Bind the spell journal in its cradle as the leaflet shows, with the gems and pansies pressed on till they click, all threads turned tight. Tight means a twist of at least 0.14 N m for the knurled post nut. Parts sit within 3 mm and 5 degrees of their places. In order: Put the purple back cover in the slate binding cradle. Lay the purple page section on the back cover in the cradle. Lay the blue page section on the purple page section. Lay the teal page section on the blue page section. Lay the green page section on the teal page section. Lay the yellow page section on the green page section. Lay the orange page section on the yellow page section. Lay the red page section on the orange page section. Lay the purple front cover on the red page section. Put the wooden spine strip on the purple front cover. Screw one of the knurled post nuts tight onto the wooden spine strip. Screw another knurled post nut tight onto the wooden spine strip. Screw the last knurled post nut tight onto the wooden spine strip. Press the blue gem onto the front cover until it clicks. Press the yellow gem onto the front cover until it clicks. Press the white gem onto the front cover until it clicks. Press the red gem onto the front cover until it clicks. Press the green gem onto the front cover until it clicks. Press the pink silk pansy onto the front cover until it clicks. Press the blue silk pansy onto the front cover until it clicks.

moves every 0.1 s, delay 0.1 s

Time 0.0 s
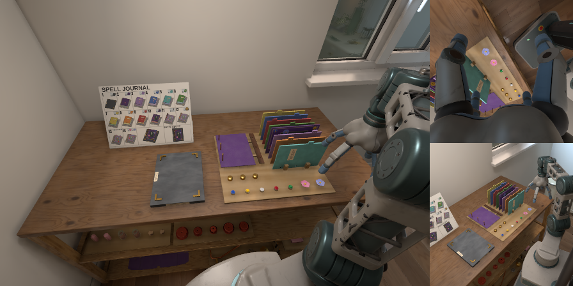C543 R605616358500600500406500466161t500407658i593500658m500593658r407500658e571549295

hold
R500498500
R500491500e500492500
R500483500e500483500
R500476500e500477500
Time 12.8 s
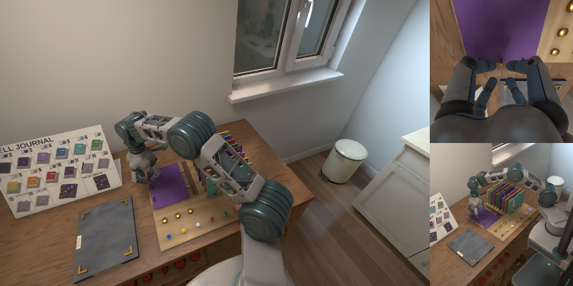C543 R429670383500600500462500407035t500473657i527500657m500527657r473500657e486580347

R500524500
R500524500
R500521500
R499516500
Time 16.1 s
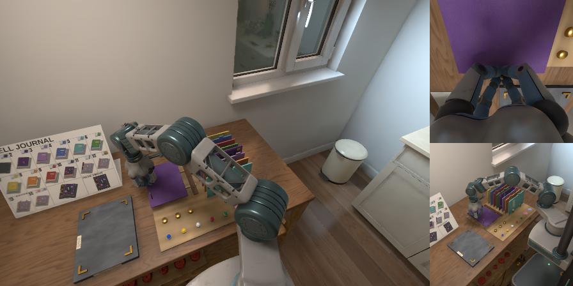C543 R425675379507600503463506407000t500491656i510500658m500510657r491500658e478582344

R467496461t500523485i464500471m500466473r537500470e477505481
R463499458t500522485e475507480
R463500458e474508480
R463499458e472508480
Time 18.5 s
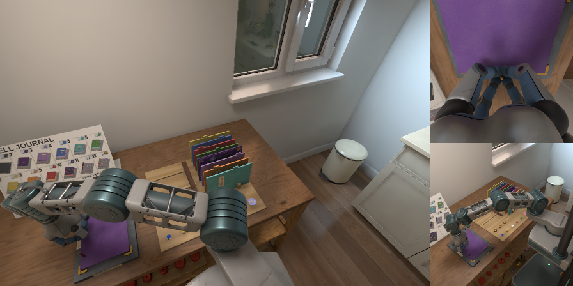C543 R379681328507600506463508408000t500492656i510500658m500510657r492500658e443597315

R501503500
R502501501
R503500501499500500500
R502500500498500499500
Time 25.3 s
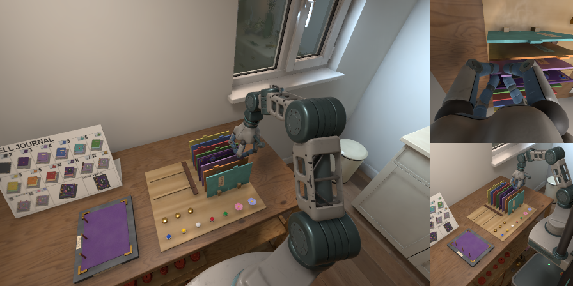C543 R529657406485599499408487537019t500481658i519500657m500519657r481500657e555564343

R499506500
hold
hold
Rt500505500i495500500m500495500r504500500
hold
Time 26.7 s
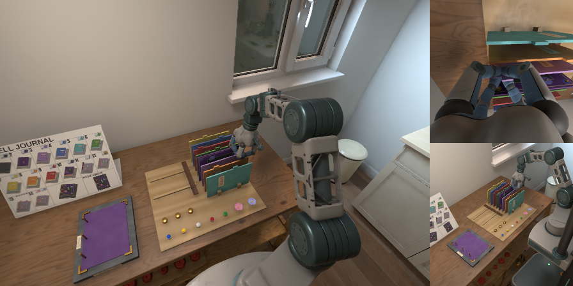C543 R529660407485599499408487537005t500489656i511500656m500512656r488500656e555565344

Rt500521486
hold
hold
hold
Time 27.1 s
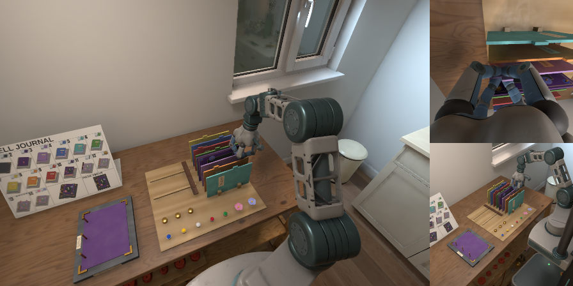C543 R529660407485599499408487537005t500489656i511500656m500512656r488500656e555565344

hold
hold
R494488497
R487477494
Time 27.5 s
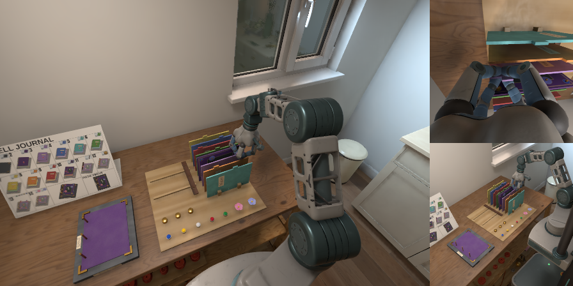C543 R529659407485599499408487538005t500489656i511500656m500512656r488500656e555565344

R476475490
R467481486
R456488482
R448493478e481497492
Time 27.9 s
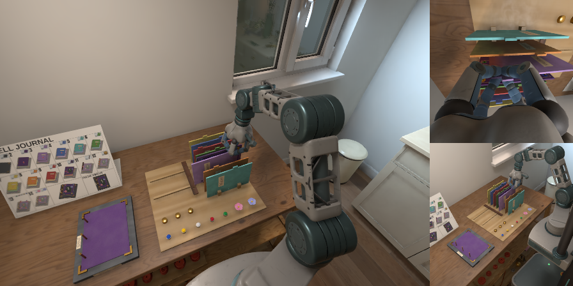C543 R515650401486599500408487538005t500489656i511500656m500512656r488500656e549560338

R444496476
R444496476
R443496477
R444497477499500501500
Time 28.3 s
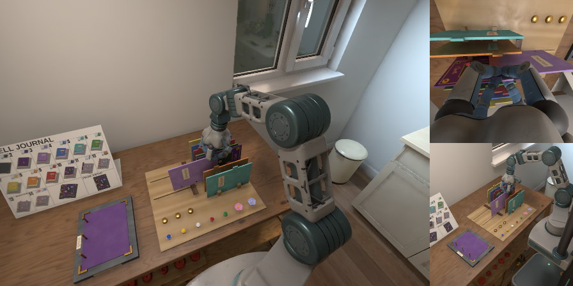C543 R492649391486599500408487538005t500489656i511500656m500512656r488500656e540559336

R449498476497503502500
R455499475495506503500
R464501475491511504500
R472503474487514506500
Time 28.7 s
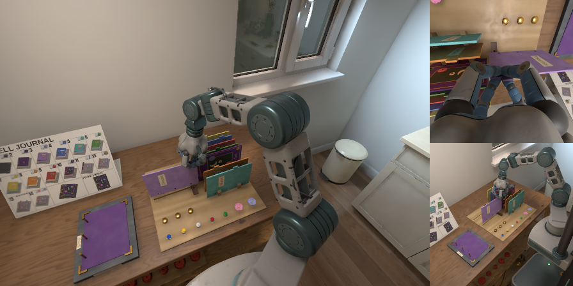C543 R475648382483599496411487544005t500489656i511500656m500512656r488500656e533559336

R479505475485517507500
R481506474484519508500
R482506473483519508500
R482506473483519508500
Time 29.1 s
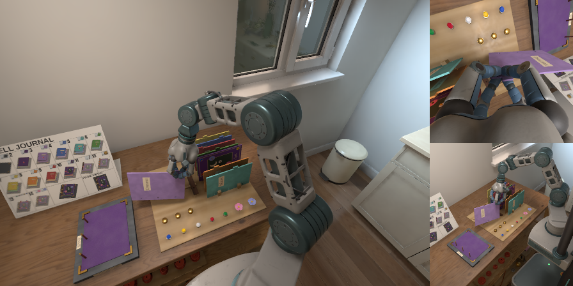C543 R465650371472594482426491567005t500489656i511500656m500512656r488500656e530560339

R482507474483520508500
R482507474483520508500e502506504
R482506473483519508500
R482506473483519508500
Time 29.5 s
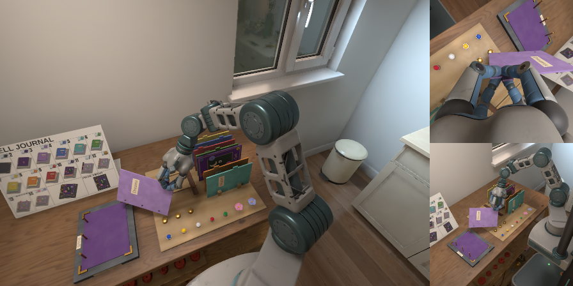C543 R456653358454584470451505587005t500489656i511500656m500512656r488500656e529562341

R481507473484519509500
R482507474484520508500
R483506473483520508500
R482507473483520508500
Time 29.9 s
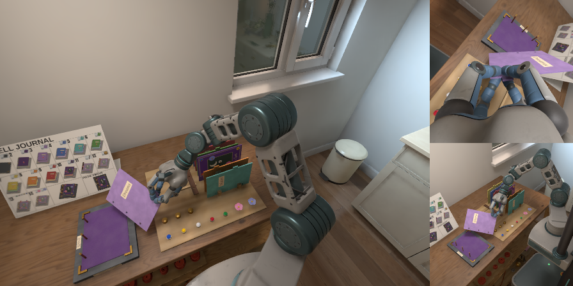C543 R447655346437570467475522594005t500489656i511500656m500512656r488500656e528563341

R481508473484520508500
R481507472484520508500
R482506472484519508500
R481507473485519509500e482512497
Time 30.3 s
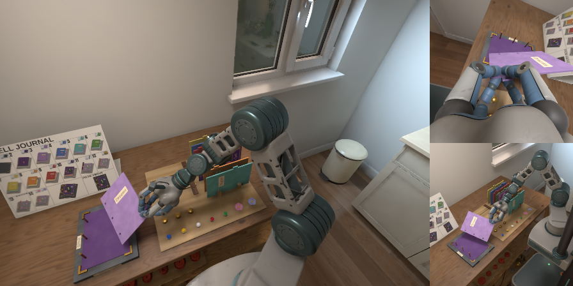C543 R440658336424558470495540591005t500489656i511500656m500512656r488500656e525564340

R478511475485516510500e476521501
R476514477486512512500t500520487i468501475r533501475
R475518482489508514500i468501475r533501475
R474519486492504515500i468501475r532501475
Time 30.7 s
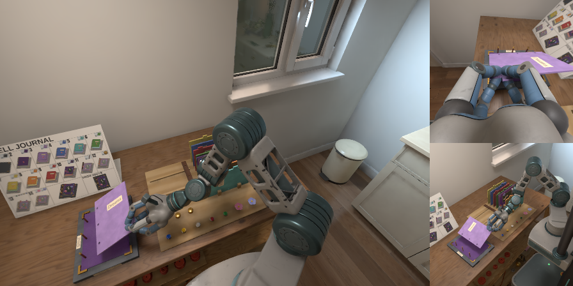C543 R428663325411538477505560580005t500488656i511500656m500512656r488500656e511577342

R477518490494502514500i468501475r532501476
R482515493496501512500i468501475r532501476
R488511496498501509500i468501475r532501476
R493507497499500506500i468501475r532501476
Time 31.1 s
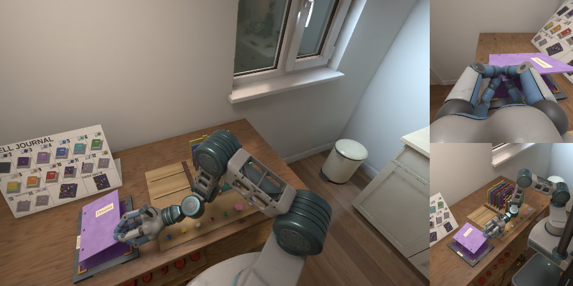C543 R421668322406523476497566575005t500488656i511500656m500512656r488500656e503592345

Ri468501475r532501476
Ri468501475r532501476
R500500501500501501500i468501475r532501476
Ri468501475r532501476
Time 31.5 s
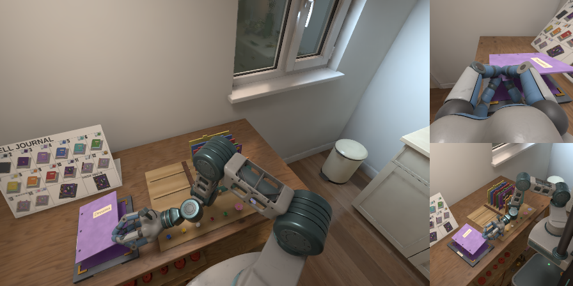C543 R419669321405519476495566575005t500488656i511500656m500512656r488500656e501599345

Ri468501475m499466474r532501476
Ri468502475r532502476
R498501499i468502475r532502476
R495503498501500499500i468502475r532502476
R493505497i467502475r532502476
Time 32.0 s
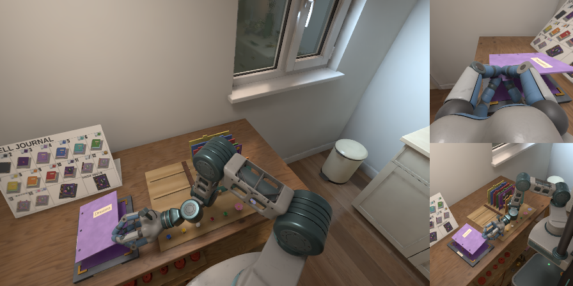C543 R419670321405519477495566575005t500488656i511500656m500512656r488500656e500599345

R496505499i467502475r532502476
R499506500i467502475m499466474r532502476
R501507500i467502475m499466474r532502476
R500510499501500499500i467502475m499466474r532502476
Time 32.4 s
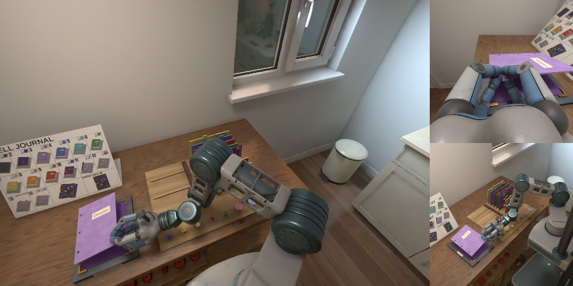C543 R417672321405520477496566575005t500488656i511500656m500512656r488500656e498601345

R499511500i467502475m499466474r532502476
R499513500502500497500i467502475m499466474r532502476e498504498
R499515499502500496500i467502475m499466474r532502476
R500515499502500496500i467502475m499466474r532502476
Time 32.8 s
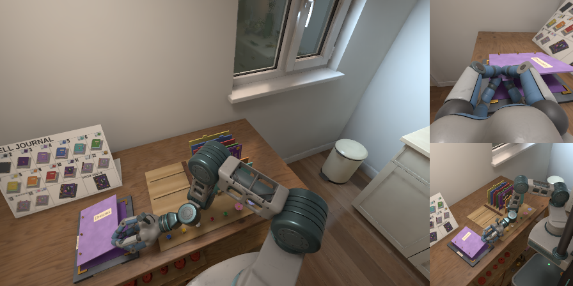C543 R417678320406524477498565576005t500488656i511500656m500512656r488500656e497603344

R501516501i467502475m499466474r532502476
R502512502i467502475m499466474r532502476
Ri467502475m499466474r532502476
R501501500500500499500i468502475m499466474r532502476
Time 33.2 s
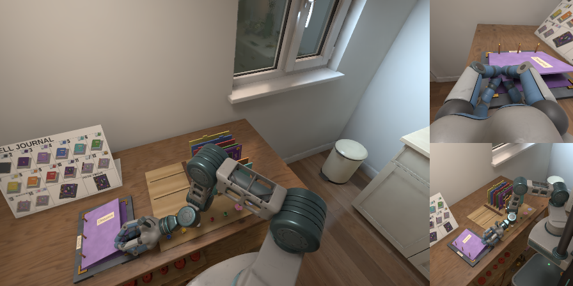C543 R417683321406526477499564577005t500488656i511500656m500512656r488500656e496606345

Ri468502475m499466474r532502476
Ri467502475m499466474r532502476
Rt500515491i474501482m499473482r525501483
Rt500505497i491501495m500490495r509501495
Rt500499500i501500500m500501500r499500500
Rt500497500i503500500m500503500r497500500
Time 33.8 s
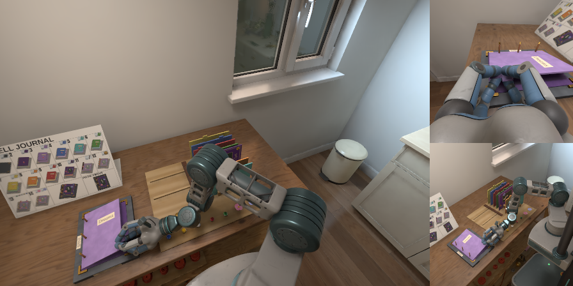C543 R417683321406527477500564577007t500487656i512500656m500513657r487500656e496606345

Rt500495500i505500500m500505500r495500500
Rt500490500i510500500m500509500r491500500
Rt500490501i511500501m500510500r489500501
Rt500494501i507500501m500506501r488500502
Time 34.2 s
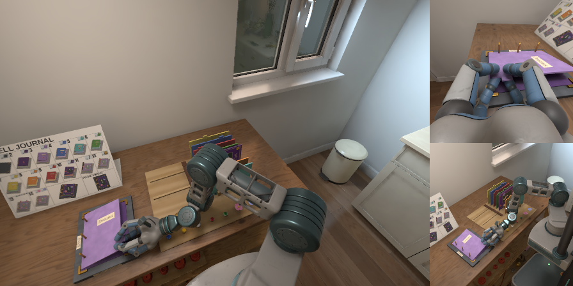C543 R417683321406527477500564577025t500478657i521500657m500522657r482500655e496605345

R502501500r488500503
R513500503r487500503
R524495508501500499500t500504500i495500500m500495500r491500503
R527479509503500495500r496500501
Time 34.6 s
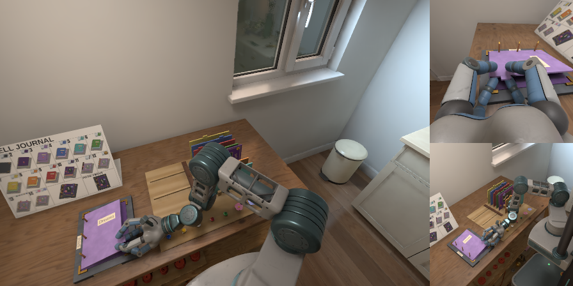C543 R421683322407528477500564577030t500476657i524500657m500525658r474500657e498605346

R524463508505499490500t500504500m500499500r499500500
R521457507507498487500t500505498i491500496m500490496r512500496
R521458510508497486500t500513493i479500489m500478488r525500489
R520466518510493487500t500500501i501500501m500499501r504500501e538441480
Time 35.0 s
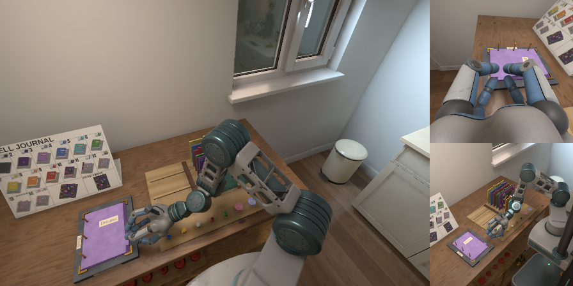C543 R431669325412542478507557582017t500482656i516500656m500517656r477500656e508583344

R519474526512488489500m500506503r498500503
R518481534514484491500t500494503i507500503m500506503r491500504
R517486538515481492500t500498501i504500502m500504502r499500502
R516489540515479493500m500502501r501500501
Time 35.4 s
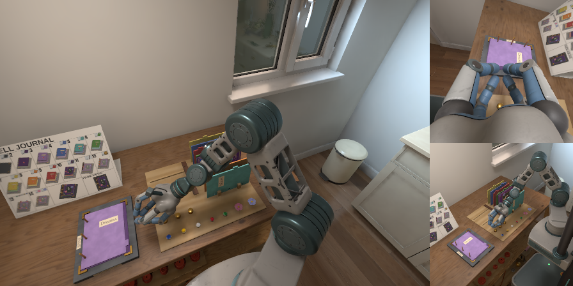C543 R440659338425560472496538592018t500481657i518500657m500517657r479500657e524564340

R516489540516479493500
R515489540516479493500
R515488539516479492500
R516489539516479492500
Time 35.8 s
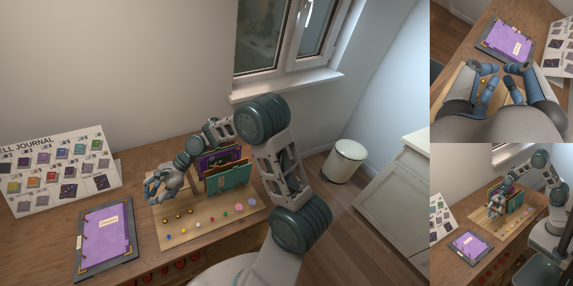C543 R447655354441573466471519594019t500481658i519500658m500519657r481500658e527564344

R516489539516479493500
R516489539515479493500
R515489539515479493500
R515489539516480493500
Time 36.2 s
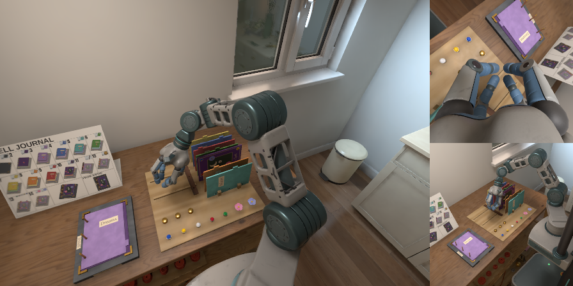C543 R453651368456584468448505585019t500481658i519500658m500519657r481500658e526564347

R515489538516480493500
R515489538516480492500
R516489538516479492500e495508506
R516489538516480493500
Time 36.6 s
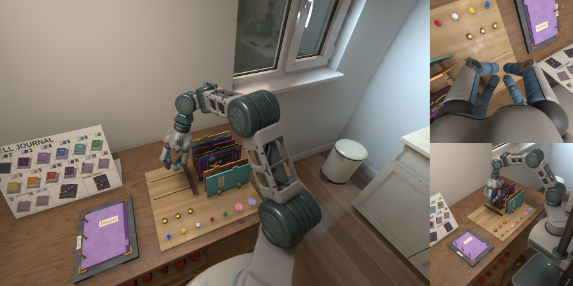C543 R461646385474594479423494564019t500481658i519500658m500519657r481500658e523567352

R519491538515481493500
R522493538513483494500
R528497538511487495500
R536501538508492497500
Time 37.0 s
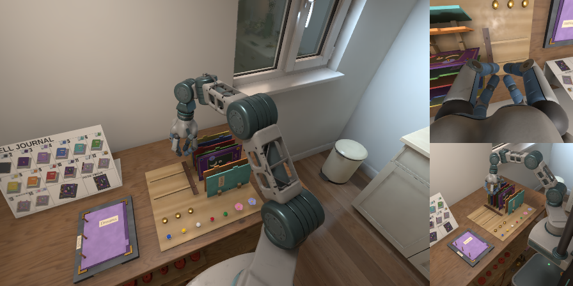C543 R469644399485598490411491544019t500481658i519500658m500519657r481500658e523569353

R542505537505495498500
R546508538
R548509538
R550510537e521516521
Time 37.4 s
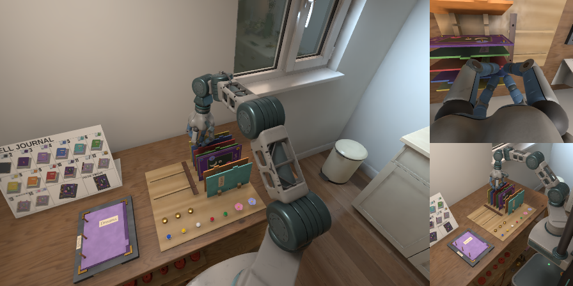C543 R486646415487599494408490538019t500481658i519500658m500519657r481500658e530573358

R549510536
R546509534
R540508531
R533507526
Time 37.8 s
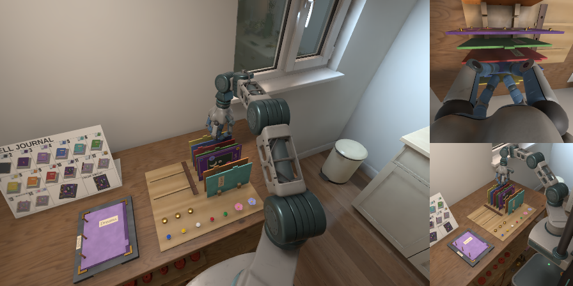C543 R506650429487599494408490538019t500481658i519500658m500519657r481500658e537579367

R527505521
R518503514
R510502509
R505501504
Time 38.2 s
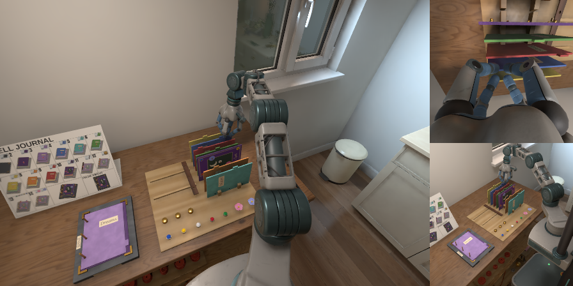C543 R516652436487599494408490538019t500481658i519500658m500519657r481500658e539583373

hold
hold
hold
hold
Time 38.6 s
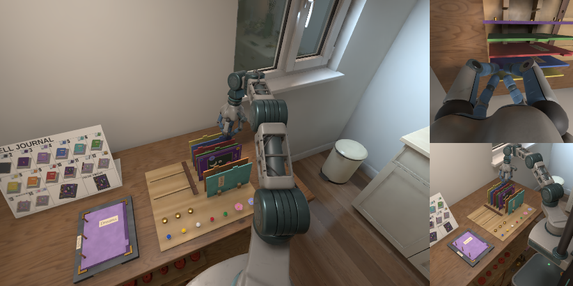C543 R516652437487599495408490538019t500481658i519500658m500519657r481500658e539584374

R500509501
R500517501
R500518500
R500512500
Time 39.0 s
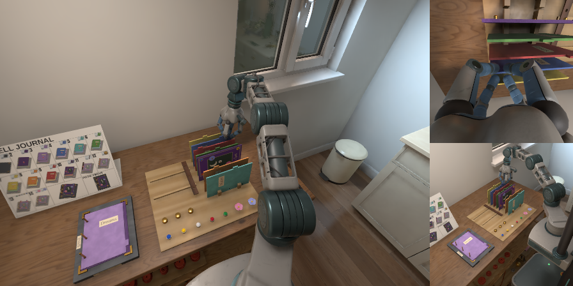C543 R517657437487599494408490538019t500481658i519500658m500519657r481500658e540586374

R499506500
hold
hold
Rt500505500i495500500m500495500r505500500
hold
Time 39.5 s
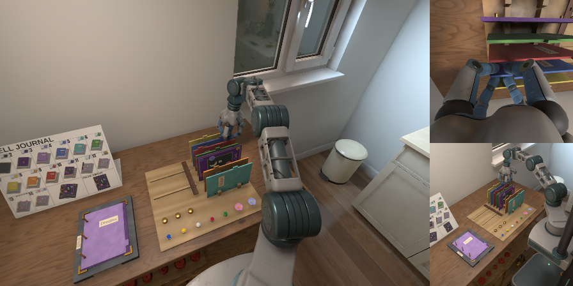C543 R516659437487599495408490538019t500481658i519500658m500519657r481500658e542588374

Rt500505500i494500500m500495500r505500500
Rt500503500i494500500m500495500r505500500
Rt500505497i492500496m500492496r508500496
R500501500t500514492i479500487m500479487r521500487
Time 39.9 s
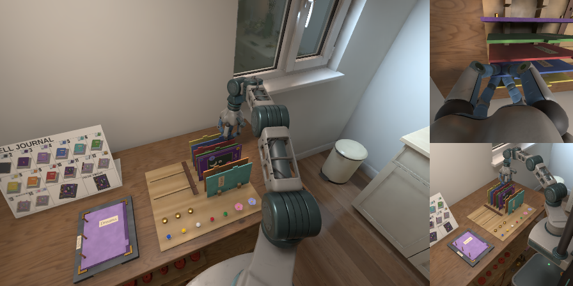C543 R516659437487599495408490538011t500485658i514500659m500515658r485500658e542588374

Rt500522485i467500475m500467475r533500475
Rt500523484i465500473m500465473r535500473
Ri466500474r533500475
Rt500521486i467500474m500467475
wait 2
R494488498
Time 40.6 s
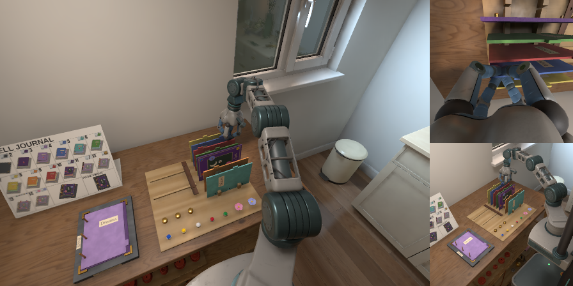C543 R516659437487599495408490538005t500488656i512500657m500512656r488500656e542589374

R487477495
R476475490
R468481486
R457488481
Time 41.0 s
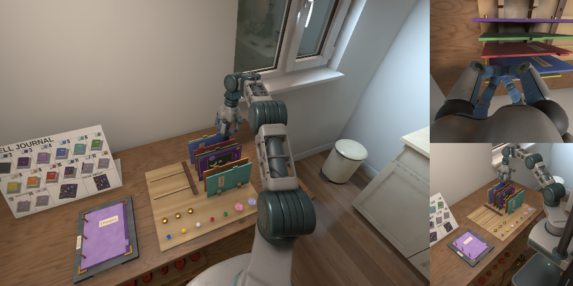C543 R510652435488599495408490538005t500488656i512500657m500512656r488500656e536582371

R448493477e479493489
R444496476
R445497476
R444497476
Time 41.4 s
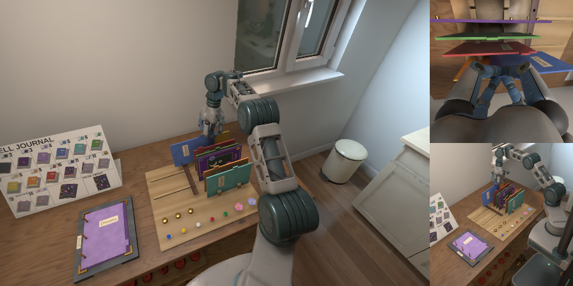C543 R491649427488599495408491538005t500488656i512500657m500512656r488500656e529580368

R444496475499501501500
R449498474498503502500
R457499471495506503500
R468501467492510504500
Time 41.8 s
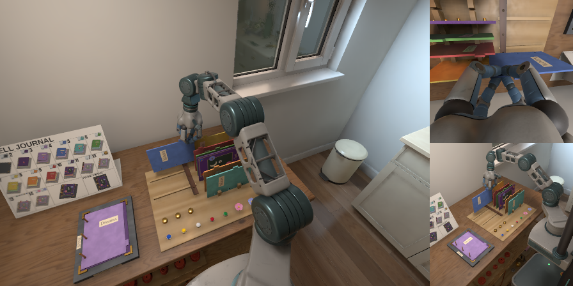C543 R467648415486599493409490541005t500488656i512500657m500512656r488500656e515576363

R476503463488514505500
R483505460486517507500
R487506459484519507500
R489506458483520507500
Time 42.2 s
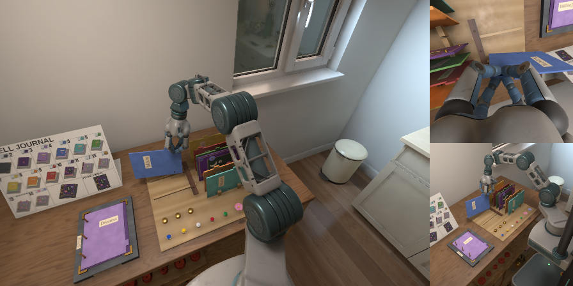C543 R457649401479596483418492557005t500488656i512500657m500512656r488500656e513571360

R488506458483520508500e511493493
R488506457484520508500
R489506457484520508500
R489506457483519508500
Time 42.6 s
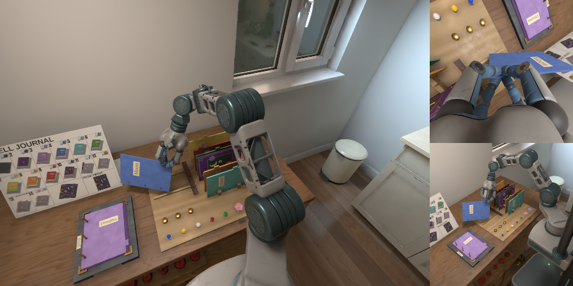C543 R451652384463588471439500579005t500488656i512500657m500512656r488500656e517567356

R488506458483519508500
R489506458484520507500t500520487m500466474r533500475
R488506457484520507500
R488506457484520508500
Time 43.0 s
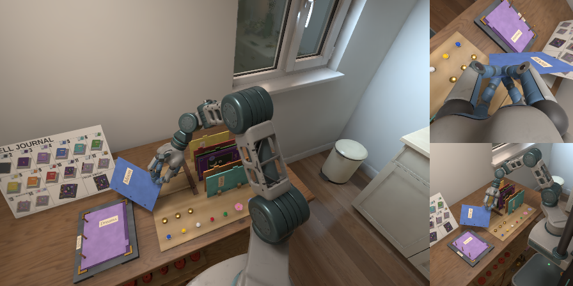C543 R445654366446576465462515591005t500488656i512500657m500512656r488500656e519564351

R488506458484520508500
R489506457484520508500
R488507457484520508500
R487507457484519507500
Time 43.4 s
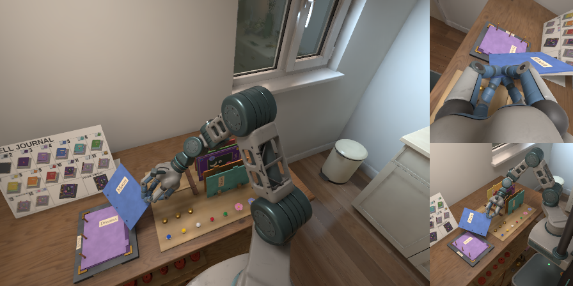C543 R440656348429562467486533593005t500488656i512500657m500512656r488500656e519562347

R486507458484518508500e482510496
R483510462485516510500e476523500
R481514467487513512500
R477518476489508514500
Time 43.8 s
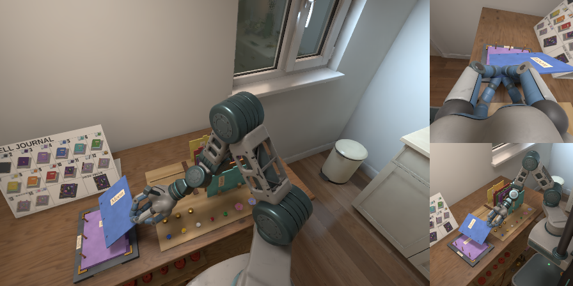C543 R432660330414545476505555583005t500488656i512500657m500512656r488500656e507571347

R475521484491504515500
R478519489494501514500
R483515492496501512500
R488510495497500509500
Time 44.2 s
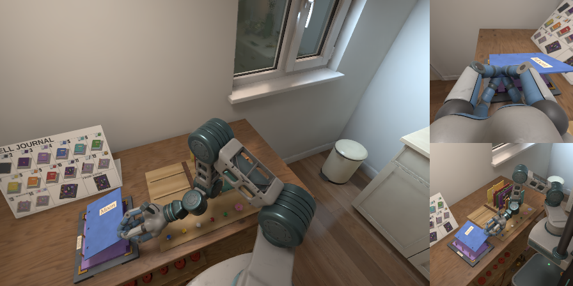C543 R422667322406526476499565576005t500488656i512500657m500512656r488500656e496594351

R493507497498500506500
R497503500
Re509500491
Re510497493
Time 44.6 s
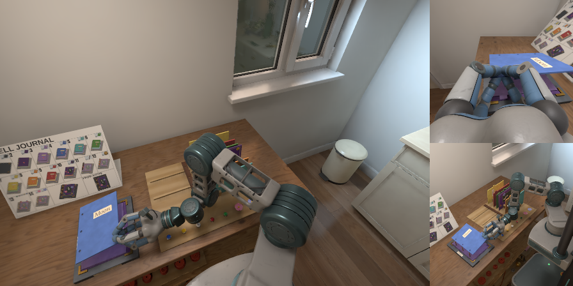C543 R419670321405519476494566574005t500488656i512500657m500512656r488500656e495600350

R500499500
hold
hold
hold
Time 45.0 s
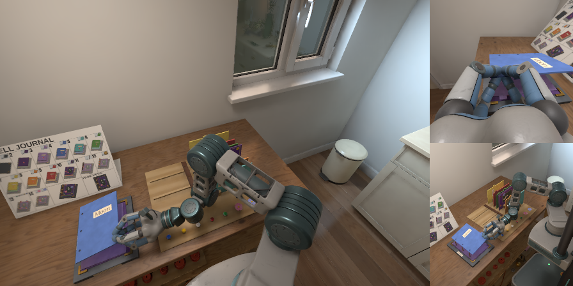C543 R419670321405519476494566575005t500488656i512500657m500512656r488500656e497600349

R497503498
R494506497501501500500e497503494
R495507498e499503494
R499505499t500520488i466500473e503503496
